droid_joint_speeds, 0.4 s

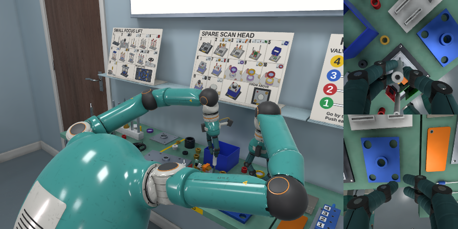R joints 121 119 -60 120 -62 106 -54, 367 -402 157, 1 0 -100, -1 -100 0, 7, tips 0 -13 146, 12 12 147, -12 12 147. L joints 147 17 -70 75 -79 94 -44, 434 -194 156, 14 -11 -98, -71 -70 -2, 5, tips 0 10 145, 12 -13 146, -12 -11 145. Torso joints 277. Base. Camera -391 -651 651, 72 60 -34, 64 -77 0

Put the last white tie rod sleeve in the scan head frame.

[0.00, 0.00, 0.00, 0.00, 0.00, 0.00, 0.00, 0.94, 0.000, 0.000, 0.000, 0.000, 0.000, 0.000, 0.000, 0.000, 0.000, -0.17, 0.02, -0.09, 0.20, -0.13, -0.17, 0.11, 1.00, 0.000, 0.000, 0.000, 0.000, 0.000, 0.000, 0.000, -0.003, 0.001, 0.000, 0.000, 0.000, 0.000]
